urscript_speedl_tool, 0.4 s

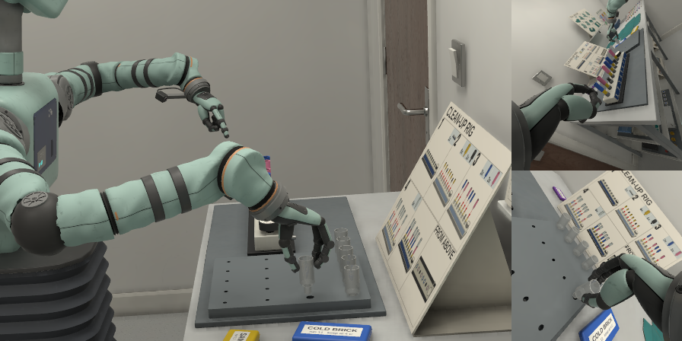R 47 491 1262, 7 100 2, 95 -7 30, 21, tips 13 19 105, 20 52 105, 5 53 105. L -120 431 1945, 17 97 -20, -62 26 74, 0, tips 28 -65 80, 24 -92 102, 5 -34 53. Base. Camera 576, -2 26 97, 100 7 0

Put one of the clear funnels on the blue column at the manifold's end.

speedl(in_tool([0.168, 0.041, -0.083, 0.00, 0.00, 0.00]), a=5) # right
rq_move(243) # right
set_thumb([0.002, 0.015, -0.004]) # right
set_index([-0.001, -0.001, -0.002]) # right
set_middle([0.000, -0.005, -0.001]) # right
speedl(in_tool([0.000, 0.000, 0.000, 0.00, 0.00, 0.00]), a=5) # left
rq_move(255) # left
set_thumb([0.000, 0.000, 0.000]) # left
set_index([0.000, 0.000, 0.000]) # left
set_middle([0.000, 0.000, 0.000]) # left
set_base([0.000, 0.000, 0.000])
